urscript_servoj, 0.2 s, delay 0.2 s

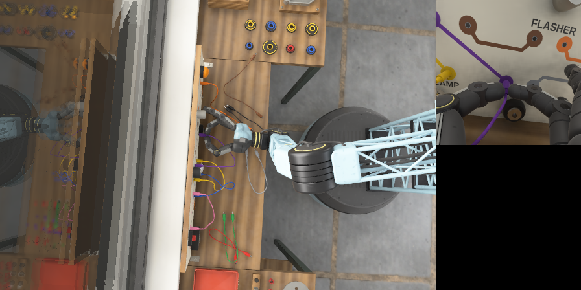R joints -11 97 -14 90 17 -94 97, 835 -42 91, 100 -7 4, -8 -99 13, 3, tips 0 -17 159, 30 94 177, 0 9 161, -30 94 177. Torso joints 808. Base. Camera 793 118 1467, 0 -9 -100, -100 -3 1
servoj([-0.2007, 1.6845, -0.2412, 1.5674, 0.3039, -1.6479, 1.7010])
rq_move(249)
set_thumb([0.000, -0.017, 0.159])
set_index([0.030, 0.094, 0.177])
set_middle([0.000, 0.009, 0.161])
set_ring([-0.030, 0.094, 0.177])
set_torso([0.808])
set_base([0.000, 0.000, 0.0000])

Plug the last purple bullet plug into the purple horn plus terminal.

servoj([-0.1977, 1.6846, -0.2413, 1.5538, 0.3047, -1.6358, 1.6975])
rq_move(254)
set_thumb([0.000, 0.004, 0.145])
set_middle([0.000, -0.022, 0.137])
set_base([0.000, 0.000, -0.0003])
